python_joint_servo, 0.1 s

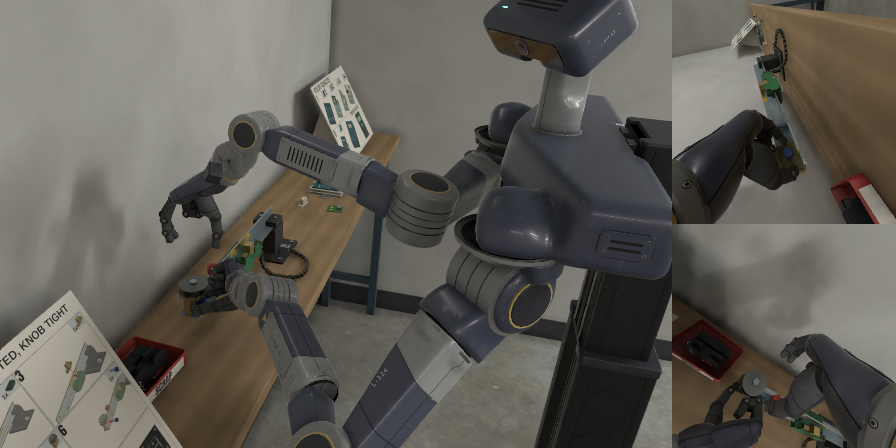R joints -63 94 79 72 -84 -65 -12, 603 14 223, 0 -1 -100, 100 2 0, 70, tips 15 4 124, 24 89 125, 7 89 125, -10 40 66, -21 40 59. L joints 42 50 -87 98 30 -33 -49, 582 24 99, 87 1 -49, -1 100 0, 24, tips 15 -19 124, 15 -71 126, 6 -44 68, -10 -41 61, -21 -39 55. Torso joints 594. Base. Camera 133 860 721, 21 -87 -44, -96 -26 5
right.servo_j([-1.098, 1.642, 1.384, 1.258, -1.460, -1.129, -0.203])
right.gripper.move(0.070)
right.move_thumb(0.015, 0.004, 0.124)
right.move_index(0.024, 0.089, 0.125)
right.move_middle(0.007, 0.089, 0.125)
right.move_ring(-0.010, 0.040, 0.066)
right.move_little(-0.021, 0.040, 0.059)
left.servo_j([0.731, 0.880, -1.516, 1.718, 0.519, -0.575, -0.848])
left.gripper.move(0.024)
left.move_thumb(0.015, -0.019, 0.124)
left.move_index(0.015, -0.071, 0.126)
left.move_middle(0.006, -0.044, 0.068)
left.move_ring(-0.010, -0.041, 0.061)
left.move_little(-0.021, -0.039, 0.055)
torso.move(0.594)
base.move(0.000, 0.000, 0.000)

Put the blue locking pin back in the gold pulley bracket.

right.move_little(-0.021, 0.039, 0.059)
left.servo_j([0.742, 0.874, -1.520, 1.736, 0.513, -0.585, -0.846])
left.gripper.move(0.023)
left.move_thumb(0.014, -0.020, 0.124)
left.move_middle(0.006, -0.044, 0.073)
left.move_ring(-0.010, -0.041, 0.064)
left.move_little(-0.021, -0.039, 0.057)
